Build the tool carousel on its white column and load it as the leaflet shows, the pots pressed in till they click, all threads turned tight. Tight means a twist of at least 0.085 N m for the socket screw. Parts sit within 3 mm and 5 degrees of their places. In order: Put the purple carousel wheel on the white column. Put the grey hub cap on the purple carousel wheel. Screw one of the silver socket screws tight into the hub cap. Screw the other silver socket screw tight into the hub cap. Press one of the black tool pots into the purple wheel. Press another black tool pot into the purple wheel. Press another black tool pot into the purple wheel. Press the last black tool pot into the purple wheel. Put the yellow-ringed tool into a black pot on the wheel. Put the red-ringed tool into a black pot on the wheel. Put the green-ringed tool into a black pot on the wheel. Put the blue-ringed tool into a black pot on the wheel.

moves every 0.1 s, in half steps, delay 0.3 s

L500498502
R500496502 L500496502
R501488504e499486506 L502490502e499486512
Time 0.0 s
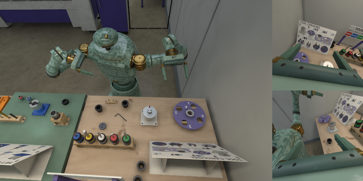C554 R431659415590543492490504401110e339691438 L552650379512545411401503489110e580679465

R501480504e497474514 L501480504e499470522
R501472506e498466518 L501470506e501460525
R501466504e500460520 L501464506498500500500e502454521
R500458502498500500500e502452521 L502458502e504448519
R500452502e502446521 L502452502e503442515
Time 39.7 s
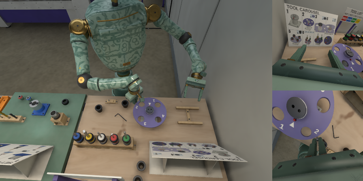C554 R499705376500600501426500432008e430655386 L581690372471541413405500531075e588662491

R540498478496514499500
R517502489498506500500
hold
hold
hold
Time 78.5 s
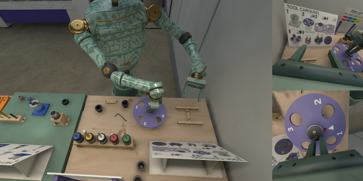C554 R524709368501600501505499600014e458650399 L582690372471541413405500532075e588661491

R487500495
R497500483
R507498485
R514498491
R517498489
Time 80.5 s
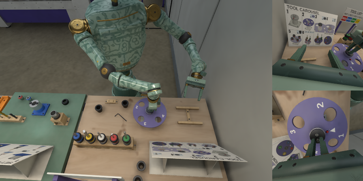C554 R522710367501600502505498600015e456651397 L581690372471541413405500532075e588661492

R492500517
R484500509
R478500508
R480500508
R489500496
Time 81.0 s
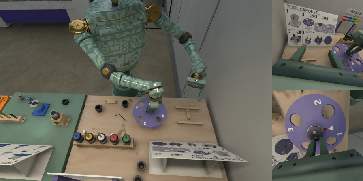C554 R523709368501600500505500600015e455652397 L582691372471541413405500532075e588661491

R497500483
R512498484
R519498490
R515498497
R505500503
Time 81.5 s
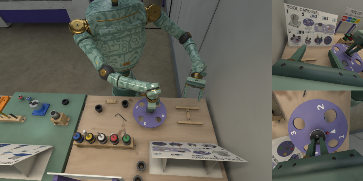C554 R521710367501600502505498600015e455651397 L581690372471541413405500531075e588661492

R501500504
hold
R500498502
hold
hold
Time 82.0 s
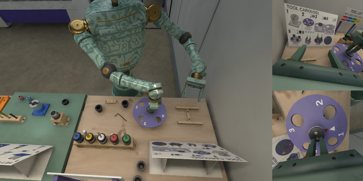C554 R523710367501600501505499600013e457650398 L581690372471541413405500532075e588661491

R502498492
R506496491
R505496503
R501498516
R492500517
R484498509
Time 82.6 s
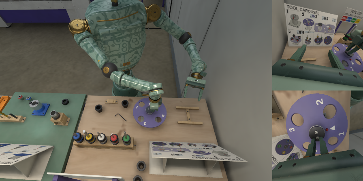C554 R524710367501600502505498600014e459649399 L581690372471541413405500532075e588661491

R478500508
R478500506
R487500495
R496500483
R505498485
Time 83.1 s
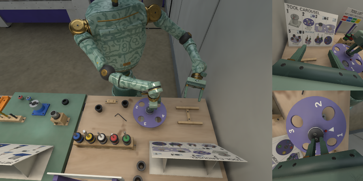C554 R521709368501600500505500600014e453654397 L582690372471541413405500532075e588661491

R512498490
R519498490
R518498492
R511498504
R503498515
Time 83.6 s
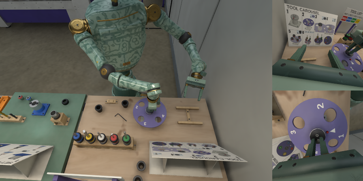C554 R522710367501600502505498600015e458650398 L581690372471541413405500532075e588661492

R492498517
R484498509
R480500508
R480500506
R487500495
